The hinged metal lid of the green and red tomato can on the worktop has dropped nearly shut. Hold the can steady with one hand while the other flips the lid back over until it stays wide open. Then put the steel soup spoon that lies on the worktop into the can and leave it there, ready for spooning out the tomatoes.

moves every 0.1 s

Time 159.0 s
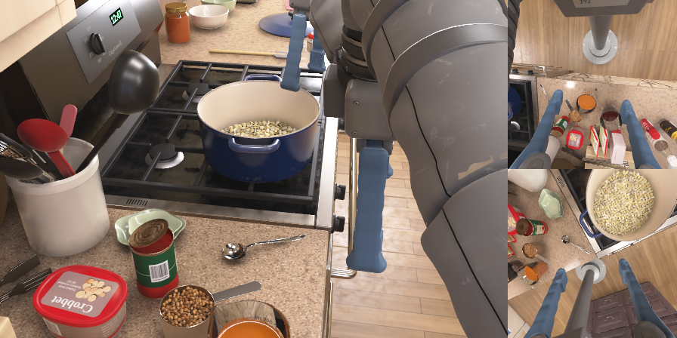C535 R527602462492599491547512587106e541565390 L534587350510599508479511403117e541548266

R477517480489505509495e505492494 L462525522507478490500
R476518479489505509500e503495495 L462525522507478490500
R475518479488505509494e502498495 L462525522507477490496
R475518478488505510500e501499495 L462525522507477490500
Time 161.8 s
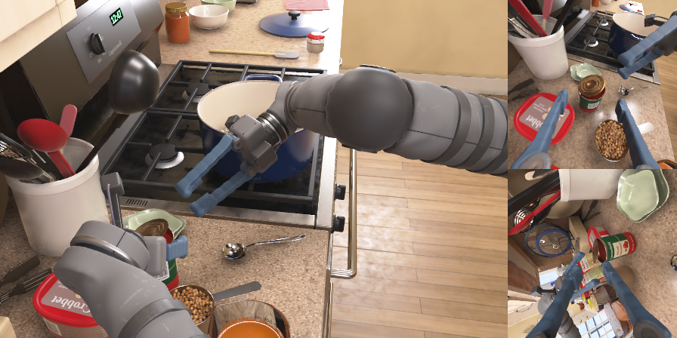C535 R478637420427541446532591525042e539573382 L463644400497562578600501503098e524613290

R496503496
hold
L500501501
hold
hold
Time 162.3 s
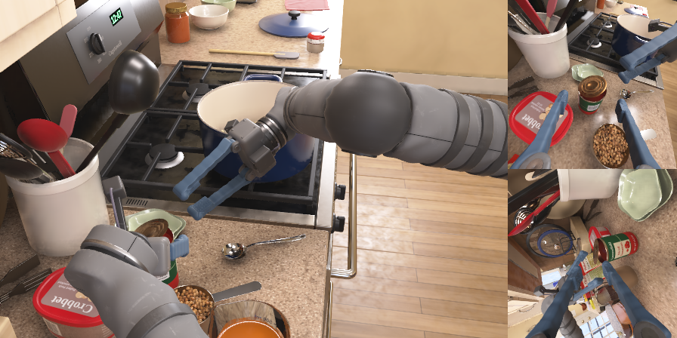C535 R477638419426539445532592523042e538575381 L463645401495562579600500507098e524615290

hold
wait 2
R498501499 L500508506500500500495
R495503498 L500516512
R493504497 L500526520
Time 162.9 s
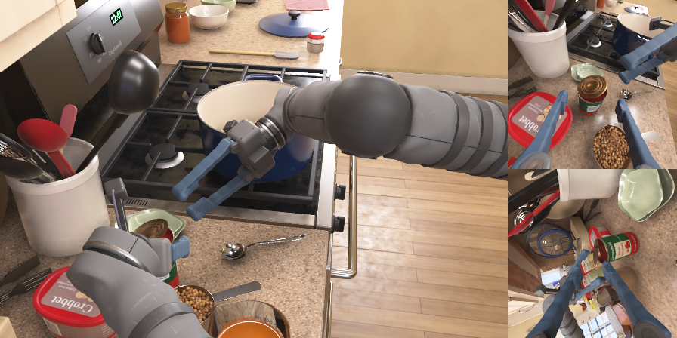C535 R476638419426539445531592523042e538575381 L463648403495562579600500507098e524616292

R492505496 L500530523
R492505496 L500530523
R492506496 L499527521
R493506496 L499524519
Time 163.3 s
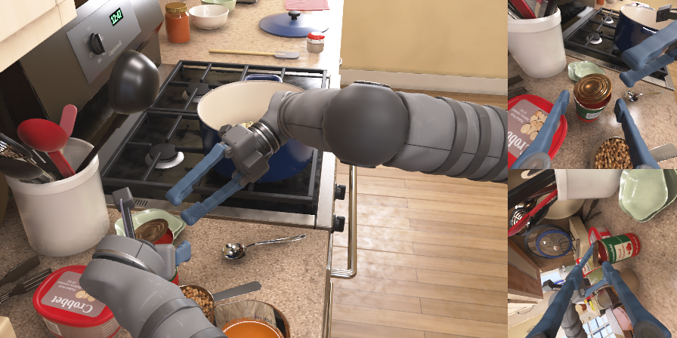C535 R474640418426539445532592523042e538577380 L463657410495562579600500507093e527619300

R493505496 L499522518
R494504497 L498520516
R495504497 L498518514
L498512509
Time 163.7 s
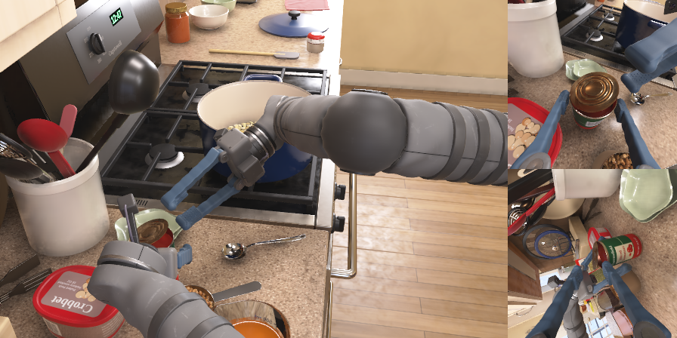C535 R472641416426539445532592523042e537579379 L462663415495562579600500507093e530620309

L498507505
hold
R499500500
hold
